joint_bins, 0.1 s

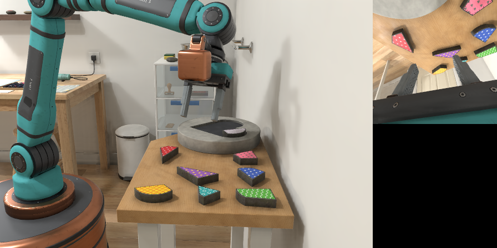R joints 29 14 89 -27 78 95, 657 -447 121, -21 -39 -90, 89 -47 -1, 68. Camera 601 -1197 329, 3 95 -30, 100 -4 0

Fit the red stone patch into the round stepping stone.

124 123 141 114 126 140 121
